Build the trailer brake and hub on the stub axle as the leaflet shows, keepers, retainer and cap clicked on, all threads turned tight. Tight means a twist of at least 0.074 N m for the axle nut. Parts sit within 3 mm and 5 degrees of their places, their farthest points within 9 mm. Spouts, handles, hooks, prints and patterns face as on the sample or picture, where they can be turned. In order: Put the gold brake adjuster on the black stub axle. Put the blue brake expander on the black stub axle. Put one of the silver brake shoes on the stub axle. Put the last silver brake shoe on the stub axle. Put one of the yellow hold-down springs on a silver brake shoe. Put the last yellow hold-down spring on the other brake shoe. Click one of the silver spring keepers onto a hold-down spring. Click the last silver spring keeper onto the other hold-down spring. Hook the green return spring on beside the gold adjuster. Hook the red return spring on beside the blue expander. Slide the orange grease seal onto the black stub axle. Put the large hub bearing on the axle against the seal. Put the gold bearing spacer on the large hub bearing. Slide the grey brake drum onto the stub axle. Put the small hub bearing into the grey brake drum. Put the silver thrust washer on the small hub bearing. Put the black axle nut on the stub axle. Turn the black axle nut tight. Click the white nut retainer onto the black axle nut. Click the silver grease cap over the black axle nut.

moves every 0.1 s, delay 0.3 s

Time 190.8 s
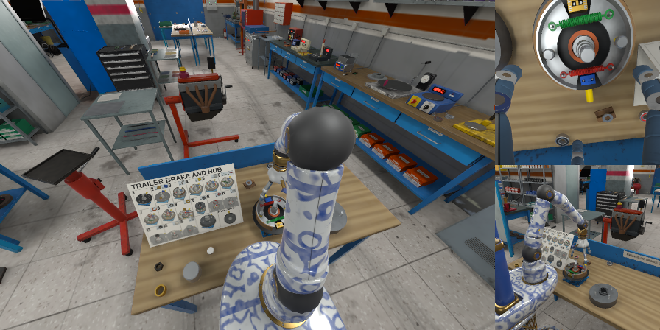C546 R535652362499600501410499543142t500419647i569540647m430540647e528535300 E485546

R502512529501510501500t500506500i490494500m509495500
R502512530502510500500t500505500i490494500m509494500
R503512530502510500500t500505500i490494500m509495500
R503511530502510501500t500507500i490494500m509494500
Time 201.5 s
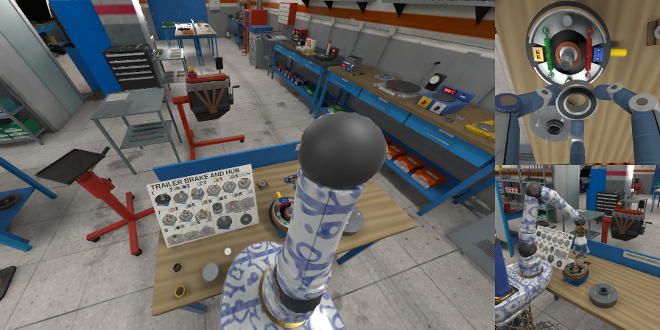C546 R560642350502600504525496597048t500467646i528516646m473516646e530532290 E485546

hold
hold
R500499499
hold
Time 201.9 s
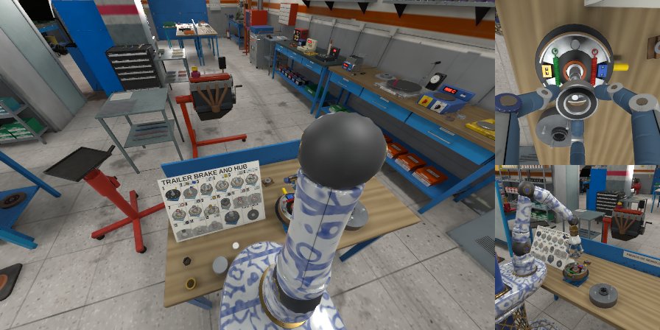C546 R561642351502600504525496597048t500467646i528516646m473516646e531532290 E485546

hold
R500510500500501500500
R500521499t500525489m530481483
R501527499
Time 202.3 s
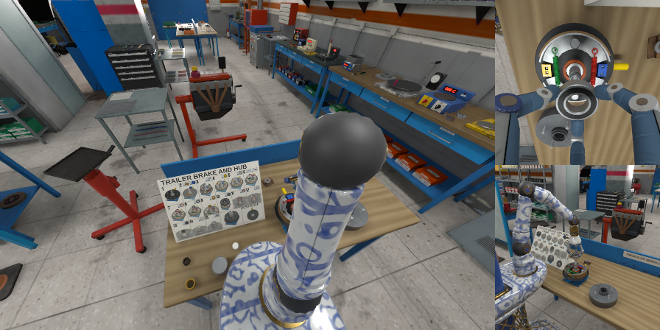C546 R560642350502600504525496597048t500467646i528516646m473516646e530532290 E485546

R501526499
R500524499
R500522499
R500513499
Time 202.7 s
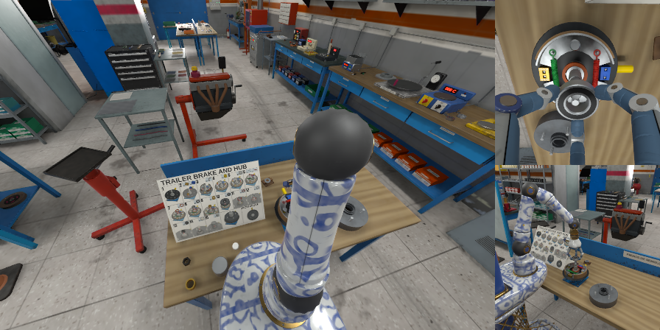C546 R561649350502600503526496597048t500467646i528516646m473516646e530533295 E485546

R500504500
hold
hold
R500500500
